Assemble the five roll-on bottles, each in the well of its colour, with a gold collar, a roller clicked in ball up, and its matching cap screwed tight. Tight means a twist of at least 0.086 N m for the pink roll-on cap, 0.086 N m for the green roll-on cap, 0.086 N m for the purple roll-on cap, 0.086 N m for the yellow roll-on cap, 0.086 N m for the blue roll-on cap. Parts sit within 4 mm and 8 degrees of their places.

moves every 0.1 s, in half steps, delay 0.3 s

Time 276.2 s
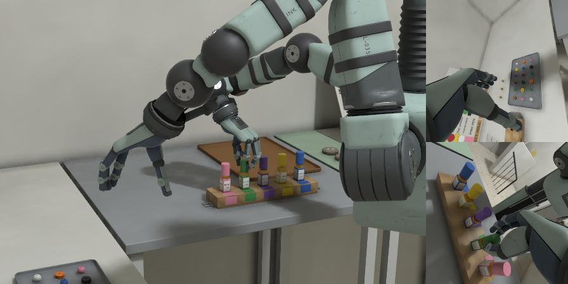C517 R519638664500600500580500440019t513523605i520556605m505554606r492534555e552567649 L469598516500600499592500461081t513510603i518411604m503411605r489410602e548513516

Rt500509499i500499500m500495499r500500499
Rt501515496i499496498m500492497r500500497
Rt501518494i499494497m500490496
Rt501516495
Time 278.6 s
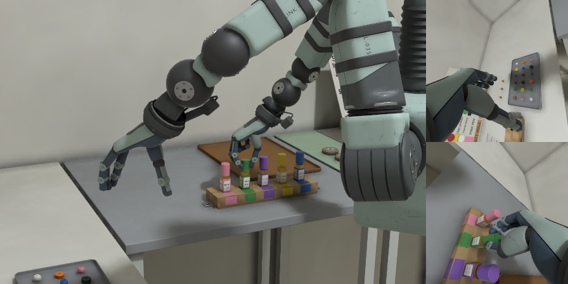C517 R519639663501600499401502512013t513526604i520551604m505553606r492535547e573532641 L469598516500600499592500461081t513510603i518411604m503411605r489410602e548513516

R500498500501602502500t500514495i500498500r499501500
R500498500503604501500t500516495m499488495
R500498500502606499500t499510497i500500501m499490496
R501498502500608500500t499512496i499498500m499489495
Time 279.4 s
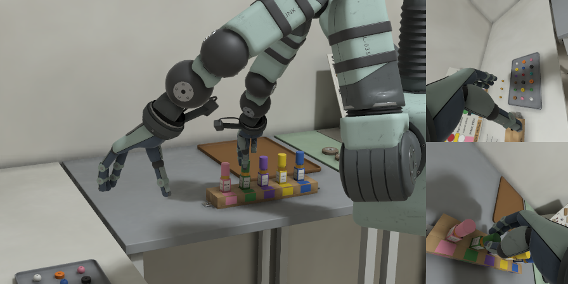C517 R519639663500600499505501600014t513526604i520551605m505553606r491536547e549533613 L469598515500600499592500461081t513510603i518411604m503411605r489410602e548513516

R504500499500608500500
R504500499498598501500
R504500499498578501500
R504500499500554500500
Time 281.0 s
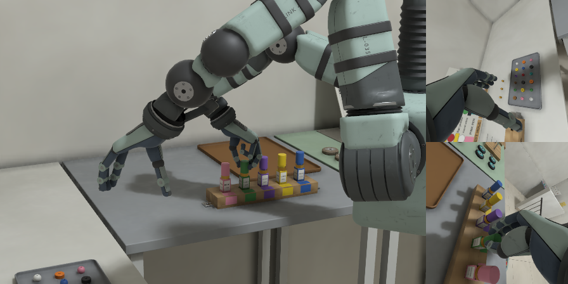C517 R519639664500600501600500491011t513528604i520549604m502553605r491536547e538557624 L469598516500600499592500461081t513510603i518411604m503411605r489410602e548513516

R503500497500540500500t502521492i499498499m498484493
R501500497500538500500t503519493i499500500m498485493
R501500496500538500500t504517494i499501500m500485493
R501500496500538500500t505516494m500486493
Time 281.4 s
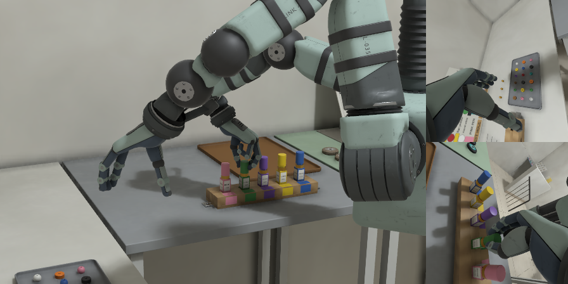C517 R519639664500600501593500463011t510527604i520548604m505554606r491536547e538561627 L469598516500600499592500461081t513510603i518411604m503411605r489410602e548513516

R501500496501536502500t506516495i499499500m500484493
R501500496501524502500t506517494i499497499m499483492
Rt507520493i499496499m498482491
R501500497t507521492
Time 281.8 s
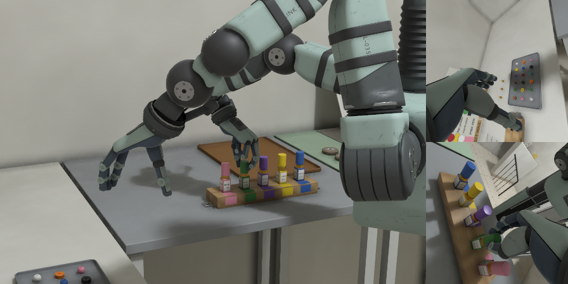C517 R519639663500600501580500439013t509527604i520551604m506555606r491536547e539565631 L469598516500600499592500461081t513510603i518411604m503411605r489410602e548513516

hold
Rt505516494i499497499m501486493
R501498497500502500500t501505499i500499500m503496499
R501498497500504500500t499499500i500499500m502501501
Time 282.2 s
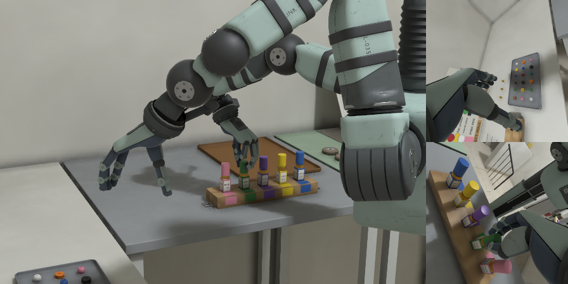C517 R519639663500600501575501434012t510527604i520550604m502553605r491536547e540565633 L469598516500600499592500461081t513510603i518411604m503411605r489410602e548513516

Rt499499500i500501500m501502500
Rm501501500
R504500499t500499500i499501500m501501500
R504500501500496500500t500497500i499503500m501503500
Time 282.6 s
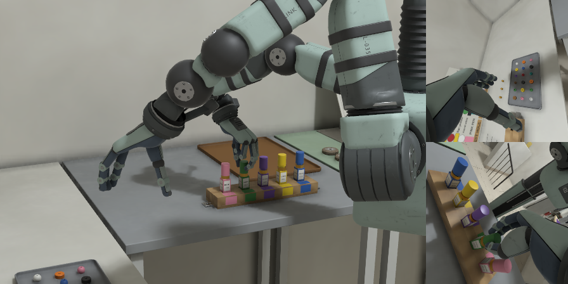C517 R519639663500600501574501433015t510525604i520551605m504555606r491536547e540566633 L469598516500600499592500461081t513510603i518411604m503411605r489410602e548513516

R505500502500476500500t500495500i499505500m500505500
R504498501500450500500
R503498497500420500500t501497500i500503500m500501500r500499502
R501496497500402500500t502499500i501502500r500499504
R501498497500410500500r500499504
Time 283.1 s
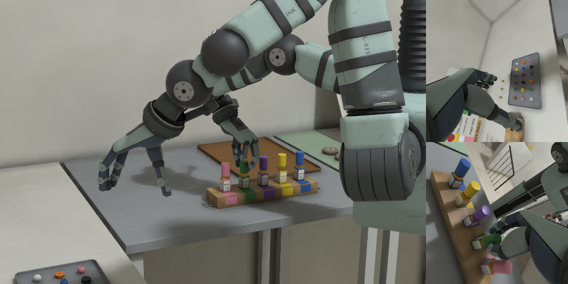C517 R519639664500600500578500438021t509523604i519554605m505558606r491536547e539565633 L469598516500600499592500461081t513510603i518411604m503411605r489410602e548513516

R501498497503432501500t502500500m501499499r501499505
R504498499503462501500r501499504
R502498499500486500500r500499504
Ri500501500
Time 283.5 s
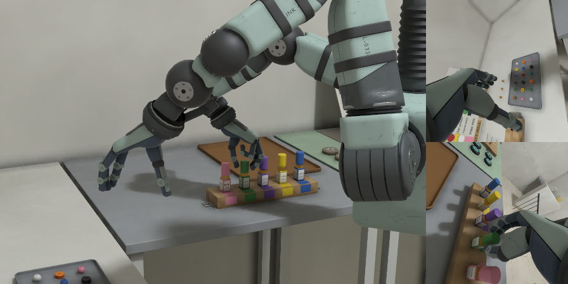C517 R519639663500600500600500495026t511520604i520557605m504559606r491535550e538557624 L469598515500600499592500461081t513510603i518411604m503411605r489410602e548513516

R502500499
hold
R502500499
Rt501501500m500499500
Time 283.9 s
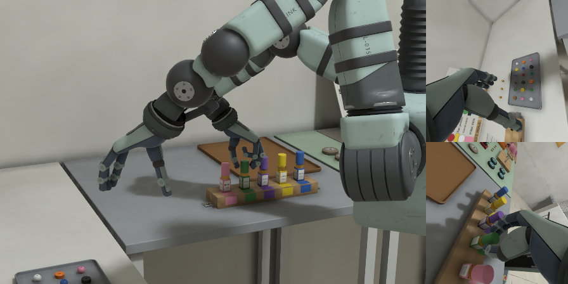C517 R519639663500600500599500512026t512520604i520558605m505559605r491534555e538554622 L469598515500600499592500461081t513510603i518411604m503411605r489410602e548513516

R501500502500502500500t501504500i500496500m500496500
R503498501500504500500t500508500i500493500m500492500
Rt500505500m500498500
Rt501508499i499497500m500497499r500500499
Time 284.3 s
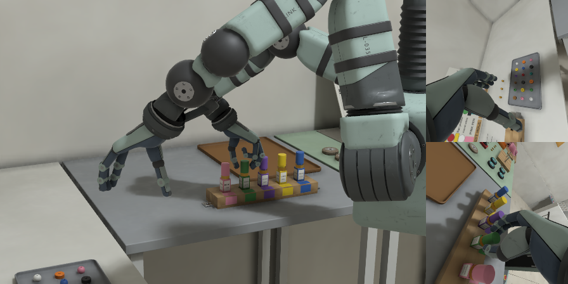C517 R519639663500600500599500512026t512520604i520559605m505558605r491534555e538554622 L469598515500600499592500461081t513510603i518411604m503411605r489410602e548513516

Rt502518494i499494498m499492496r500500498
R501500497500502500500t503526489i498490496m499487494
R502500499500516500500t502519492i499492496m499489495r500500498
R502498499500530500500t502519493i499490497m500487495r500500498
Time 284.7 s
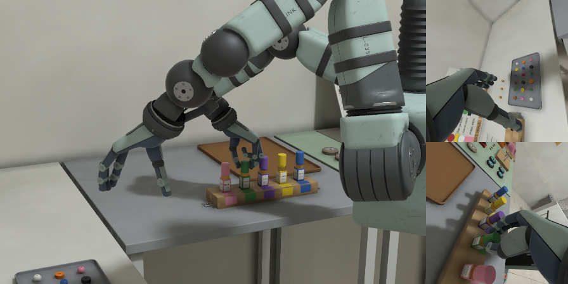C517 R519639664500600500600500510016t513526604i520553605m505555605r491534555e538555622 L469598515500600499592500461081t513510603i518411604m503411605r489410602e548513516

R504498499500538500500t502520492m500486495r500500498
R504500499501540502500t502519493r500500498
R503500497501540502500t504521491r500500498
R503500497500540500500t506524489i498490496m499484493r500500498
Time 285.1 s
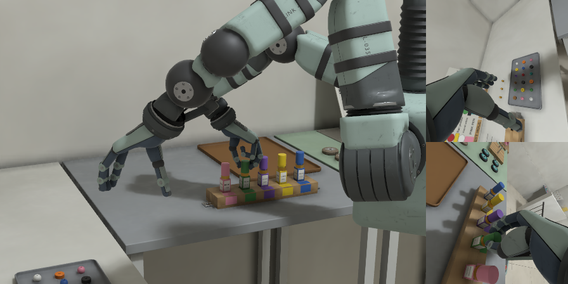C517 R519639664500600500600500496013t512528604i520552604m505555605r491534552e538557623 L469598515500600499592500461081t513510603i518411604m503411605r489410602e548513516

R501500497500540500500t508527487i497490496m499482492r500501498
R501500497500540500500t509529486i497490495m499481491r500501498
R502498495500538500500r500501498
R502498495500540500500t511528486i498490496
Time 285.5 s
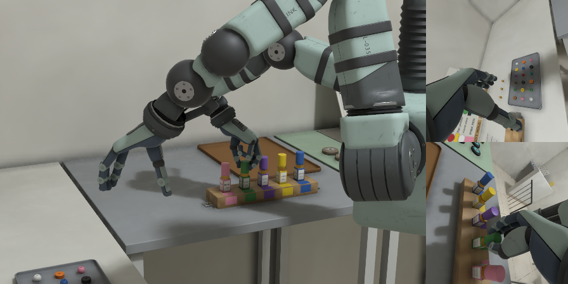C517 R519639664500600501595500467012t508528603i520549604m505555605r491534550e538561627 L469598516500600499592500461081t513510603i518411604m503411605r489410602e548513516

R500500494498540501500
R500500494499538503500t511529486i499493497r500501499
R500500494501524502500
R500500494500508500500t512529486m497480490
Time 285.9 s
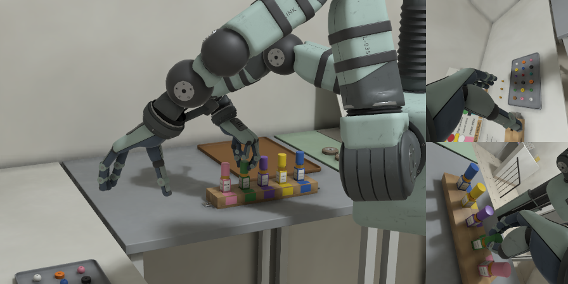C517 R519639664500600501582500442011t508528603i519547603m507555605r491535548e538565631 L469598516500600499592500461081t513510603i518411604m503411605r489410602e548513516

Rt504526487i499494498m497477489
Rt497514493i499491497m500484493
Rt496511494
R493498498t497510495m500489495
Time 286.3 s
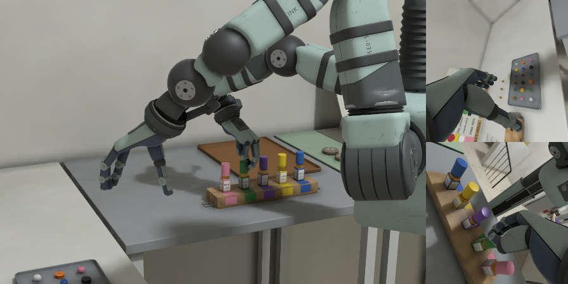C517 R520639663500600500572500431000t520544598i519547603m502550604r491536547e540566634 L470598516500600499592500461081t513510603i518411604m503411605r489410602e548513516

R494498500501502502500t495504498i498492497m498492497r500499502
Rt493491504i499499500m498499500r500499504
Rt492482506i500503501m499504501r501498508
R495498498t491480506i500504501m500505501
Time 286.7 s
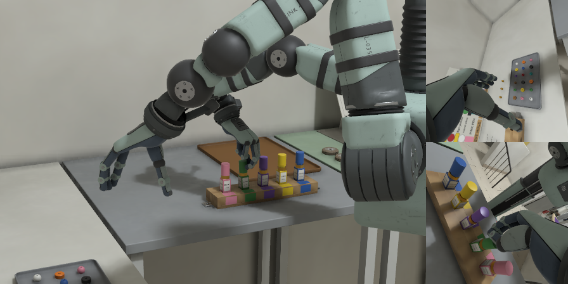C517 R520639663500600500572500431000t523544598i521549604m507548604r491536547e540567634 L469598515500600499592500461081t513510603i518411604m503411605r489410602e548513516

R493486498t489477506m500505501r500499504
R493474498500498500500t487474506r500500502
R492468496t486473505m500501500
R496470495t485480501m500501500
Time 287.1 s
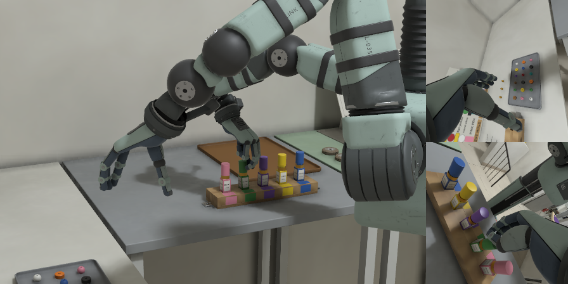C517 R520639663500600500571500430000t522541599i520553605m505552605r492534555e540566634 L470598516500600499592500461081t513510603i518411604m503411605r489410602e548513516

R502478495502500499500t495493500i500504500m500504500
R506490498502504499500t502503500i500505500m500505500
R504498499t505507500
hold
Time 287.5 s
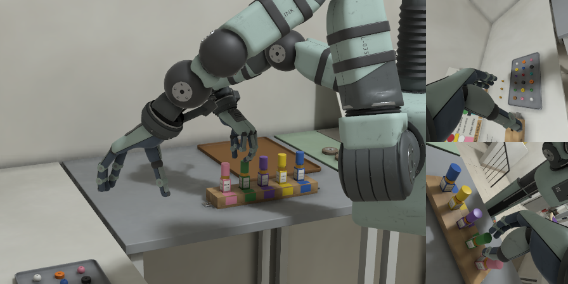C517 R518633663500600500571500430028t508513605i520553605m505554605r492534556e540563632 L469599515500600499592499461081t513510603i518411604m503411605r489410602e548513516

hold
hold
Rt501501500
hold
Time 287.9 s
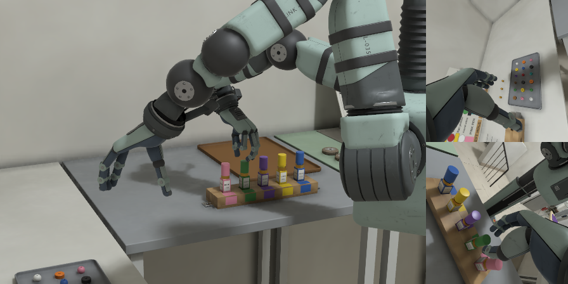C517 R519633663500600501570500429027t512519605i520558605m505559605r492534556e540562632 L469598516500600499592500461081t513510603i518411604m503411605r489410602e548513516

R504498499
R506494500501496502500
R511490502501490502500
R516488505500482500500
R523490507500474500500
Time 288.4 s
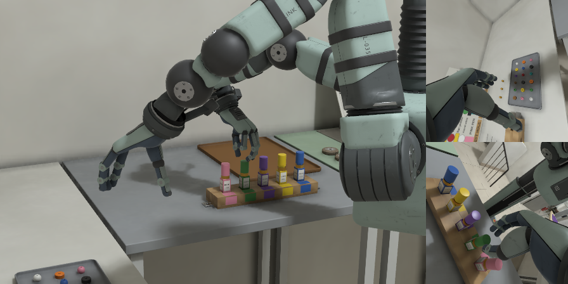C517 R519633663500600501570500429026t512520605i520558605m505559605r492534556e540562632 L469598515500600499592500461081t513510603i518411604m503411605r489410602e548513516

R529492509500468500500
R532496512500464500500
R532498512500464500500
R530500513500466500500
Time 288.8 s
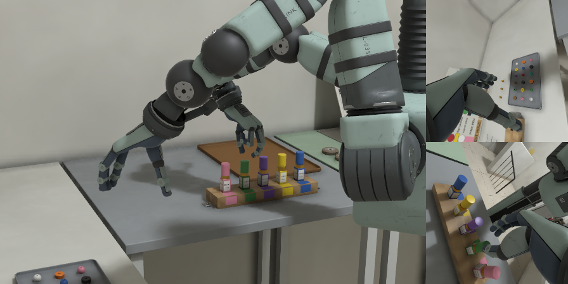C517 R522631665499600501580501440026t512520605i520558605m505559605r492534556e541558631 L469598515500600499592500461081t513510603i518411604m503411605r489410602e548513516

R527502510500470500500
R522504507502474499500
R516504505502482499500
R511506502500486500500
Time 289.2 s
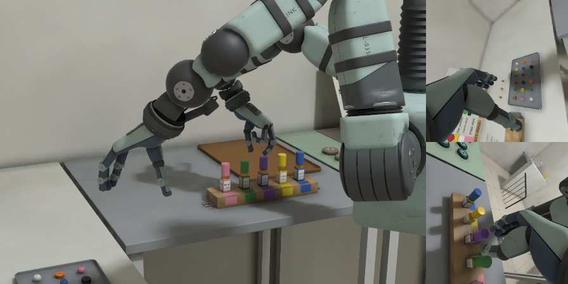C517 R528631668499600500593501462026t512520605i520558605m505559605r492534556e543553631 L469598515500600499592500461081t513510603i518411604m503411605r489410602e548513516

R506504500500470500500
R504500499500448500500
R502498499502420499500
R501498497502400499500e511448452
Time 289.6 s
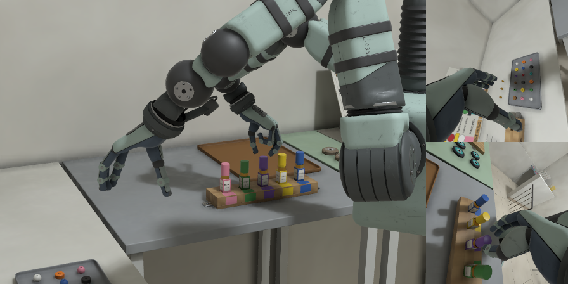C517 R531632669499600500597501476026t512520605i520558605m505559605r492534556e545550631 L469598516500600499592500461081t513510603i518411604m503411605r489410602e548513516

R501496497500390500500
R502496499500388500500
R502498499500386500500
R502498499502388499500
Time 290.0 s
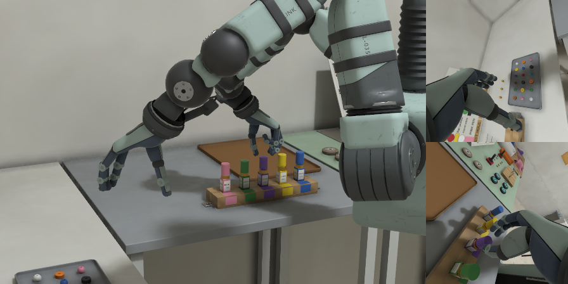C517 R531632669500600500593500537026t512520605i520558605m505559605r492534556e547542624 L469598515500600499592500461081t513510603i518411604m503411605r489410602e548513516

R502498499503388501500
R500500500501388502500
R501498502500390500500
R503498501500392500500
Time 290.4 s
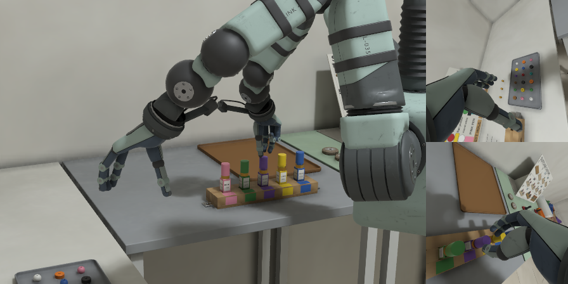C517 R531632669500600500537500593026t512520605i520558605m505559605r492534556e554530617 L469598515500600499592500461081t513510603i518411604m503411605r489410602e548513516

R503500501500394500500e571484554
R503500501500396500500e549496538
R501498502500394500500e530506538
R500496500501390502500e540518560
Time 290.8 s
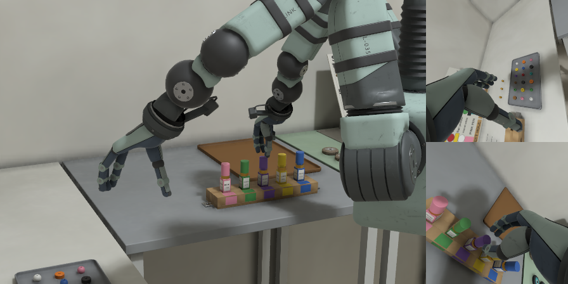C517 R531632668500600499459501591026t512520605i520558605m505559605r492534556e568523623 L469598515500600499592500461081t513510603i518411604m503411605r489410602e548513516

R500498500501386502500
R503500501500386500500
R503500503500386500500
R502500499500386500500
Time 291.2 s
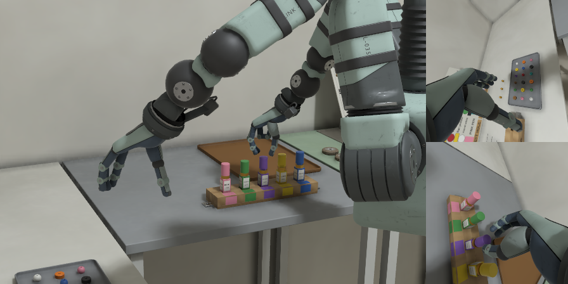C517 R531632668501600499407501537026t512520605i520558605m505559605r492534556e577524632 L469599515500600499592500461081t513510603i518411604m503411605r489410602e548513516

R501500497500386500500
R501498497500388500500e476556542
R501498497502388499500
R503498497502388499500
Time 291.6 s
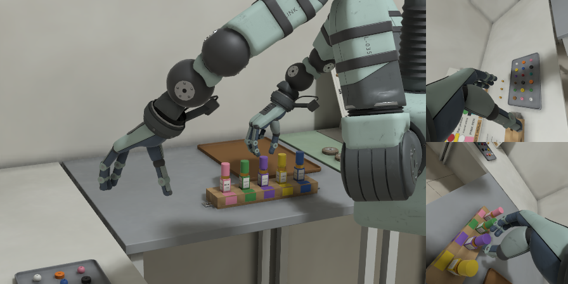C517 R531632669500600500410500456026t512520605i520558605m505559605r492534556e581533646 L469598516500600499592500461081t513510603i518411604m503411605r489410602e548513516

R503498497499388498500
R503498497499388498500
R503500497501388497500
R501498497502390499500
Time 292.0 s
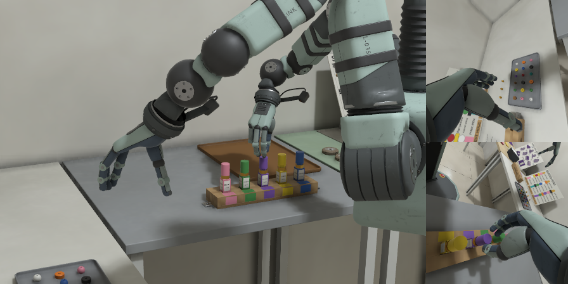C517 R531632669500600501471501404026t512520605i520558605m505559605r492534556e575544653 L469598516500600499592500461081t513510603i518411604m503411605r489410602e548513516

R501498496500402500500
R502498495499424498500e455512473
R503498497501454497500
hold
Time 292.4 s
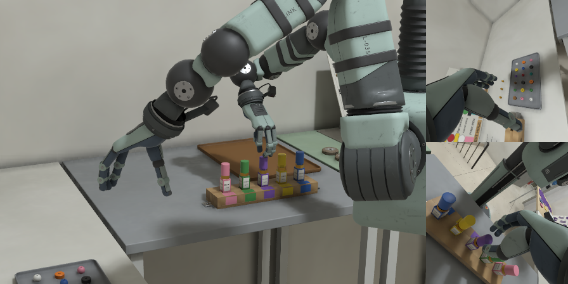C517 R531632669499600501550501413026t512520605i520558605m505559605r492534556e564555654 L469598516500600499592500461081t513510603i518411604m503411605r489410602e548513516

hold
R503500497500500500500
hold
hold
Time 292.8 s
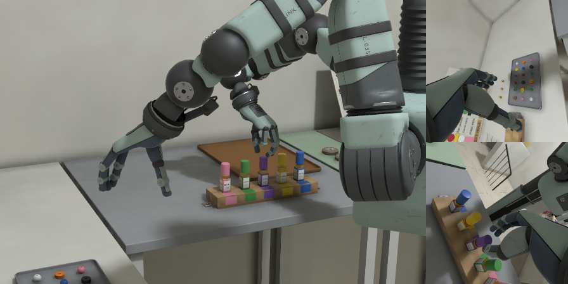C517 R531632669500600501572500431026t512520605i520558605m505559605r492534556e557557649 L469598515500600499592500461081t513510603i518411604m503411605r489410602e548513516

R501508497
R503522497501498502500e484506491
R503528497e481508487
R503524497500498500500t500502500i500499500m500499500
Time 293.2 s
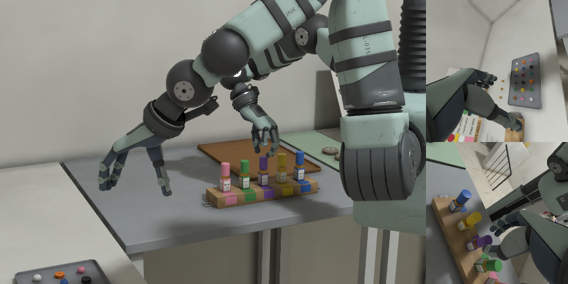C517 R531633669500600500572500431026t512520605i520558605m505559605r492534556e557557649 L469598516500600499592500461081t513510603i518411604m503411605r489410602e548513516

R503516497500500500500t500505500i500495500m500496500
R501506497500502500500t500506500i500494500m500495500
R501500497500504500500t500506500i500494500m500495500
Rt500505500i499495500m500495500
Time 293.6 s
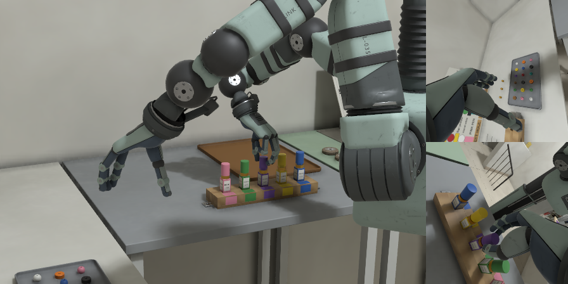C517 R531638669500600500573500432025t513521605i520558605m505558605r492534556e554558648 L469598516500600499592500461081t513510603i518411604m503411605r489410602e548513516

Rt500503499i499498499m500499499
Rt501510497i499496498m500496498r500500498
R503498497500516500500t502516494i499494497m500494497
R503498497500540500500t502517494i499492498m499493497r500500497
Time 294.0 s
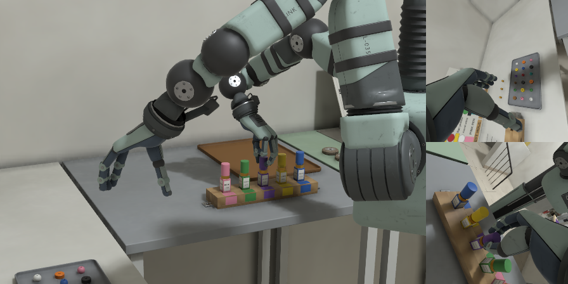C517 R531638669500600500572500431016t512525605i520552606m505554606r492534556e554559648 L469598516500600499592500461081t513510603i518411604m503411605r489410602e548513516

R503498497500570500500i499492498m499492497
R503498497500594500500r500500498
R503498497501604502500i498491497m500491497r500500498
R503498497501608502500r500500498
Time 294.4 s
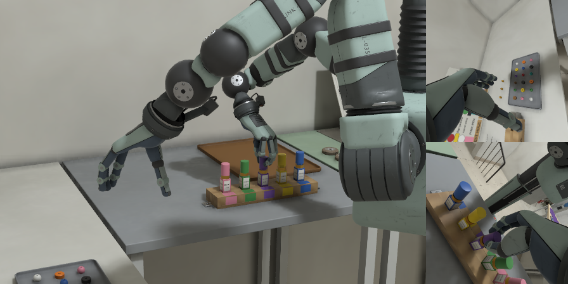C517 R531638669500600500557500418013t513527604i520552605m505554605r492534553e557558650 L469598516500600499592500461081t513510603i518411604m503411605r489410602e548513516

R501498497500608500500
R501498496500608500500m500492497r500500498
R501498496500606500500
R501498497501606502500
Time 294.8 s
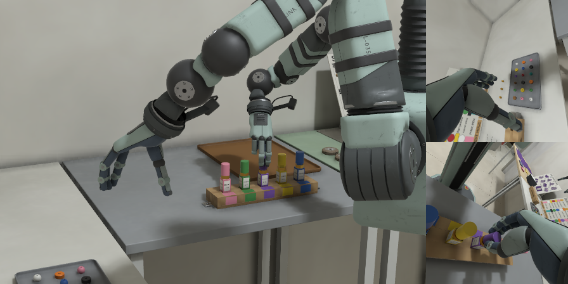C517 R531638669500600500485500401013t513527604i520552605m505554605r492534551e569552655 L469598516500600499592500461081t513510603i518411604m503411605r489410602e548513516

R500498500503606501500t501516495r500501498
R499496498502608499500
R499496498500608500500
R499498498501608502500e509462463
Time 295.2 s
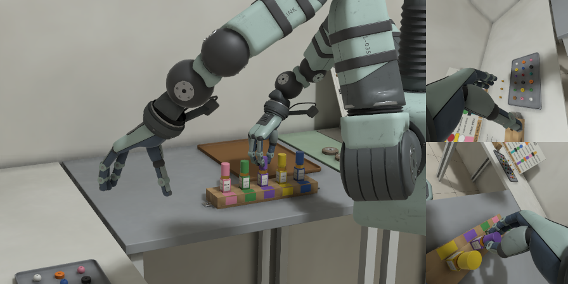C517 R531638668501600499419500441013t513527604i520551605m505554605r492534549e579541652 L469598516500600499592500461081t513510603i518411604m503411605r489410602e548513516

R500498500503606501500i499493497r500501499
R499498498502606499500
R499498498500600500500e439476438
R497498499501594502500
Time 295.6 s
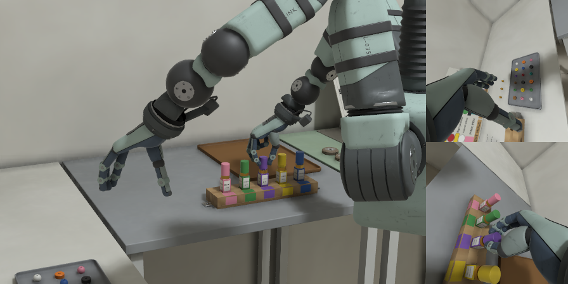C517 R531639668501600499401501515013t512527604i520551605m505554605r492535548e583532646 L469598516500600499592500461081t513510603i518411604m503411605r489410602e548513516

R498496501501592502500
R499496498501592502500
R499498498500596500500
R500498500500600500500
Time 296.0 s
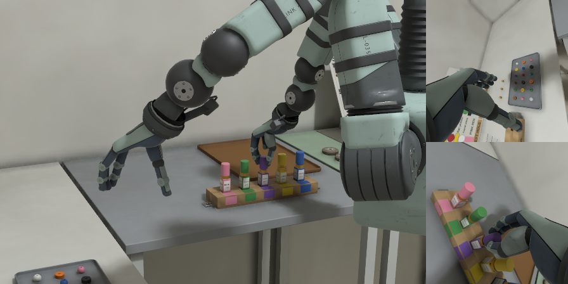C517 R531639668500600499435501576013t512527604i520551605m505554605r492536547e572526633 L469598516500600499592500461081t513510603i518411604m503411605r489410602e548513516

R501498502500606500500
R503498501501610502500
R503500501501610502500
R503500501500608500500
